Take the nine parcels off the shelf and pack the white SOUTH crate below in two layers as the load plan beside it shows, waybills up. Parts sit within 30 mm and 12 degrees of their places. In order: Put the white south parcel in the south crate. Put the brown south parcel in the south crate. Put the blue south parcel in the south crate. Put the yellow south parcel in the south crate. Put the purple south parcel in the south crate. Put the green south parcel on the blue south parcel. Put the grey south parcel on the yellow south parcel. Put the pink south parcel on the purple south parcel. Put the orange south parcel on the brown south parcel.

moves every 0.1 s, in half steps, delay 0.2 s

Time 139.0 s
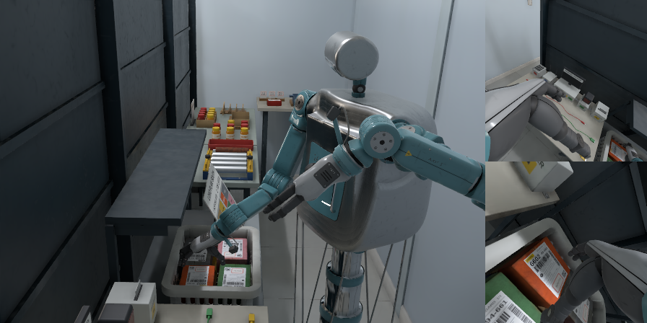C520 R480713589502596528400502501096t515480618i521614619m504615620e541665636 L528601467459562567563466570096t515512623i521394624m504394625e631592451

R564444569
R564444569498498500500
R562444567
R561442563502502500500i500500499e530486563
R555444551506504500500
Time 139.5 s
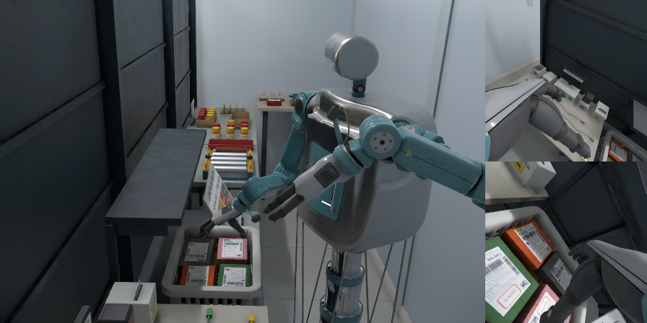C520 R495699605501597525400501499096t515479618i521614619m504615620e553665658 L528601467459562567563466570096t515512623i521394624m504394625e631592451

R547450537510506498500
R535460523510506498500i500501500e516504496
R524472513508504498500e522510483
R514486508504502498500e518508486
hold
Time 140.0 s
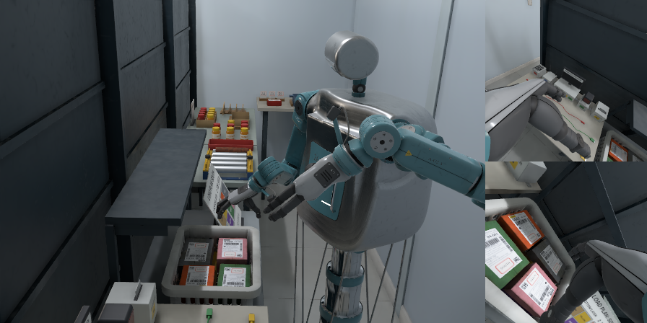C520 R507687614502595530400502502096t515479618i521615619m504615620e558664662 L528601467459562567563466570096t515512623i521394624m504394625e631592451

hold
hold
hold
hold
hold
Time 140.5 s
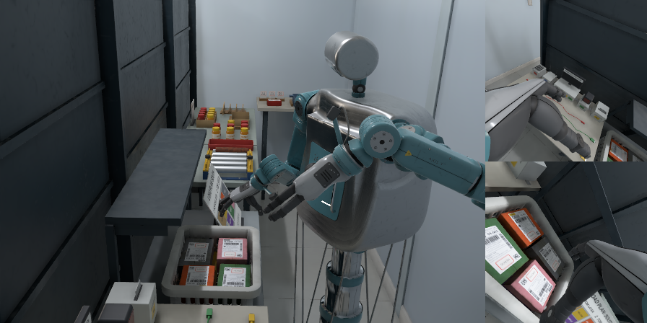C520 R507686615503595531400503503096t515479618i521615619m504615620e559665661 L528601467459562567563466570096t515512623i521394624m504394625e630592451

hold
hold
hold
hold
hold
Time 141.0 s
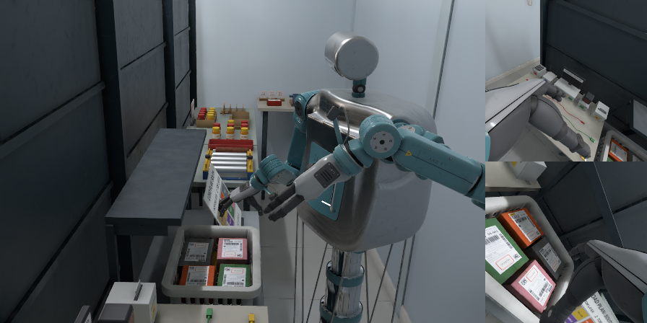C520 R507686615503595531400503503096t515479618i521615619m504615620e559665661 L528601467459562567563466570096t515512623i521394624m504394625e630592451

done
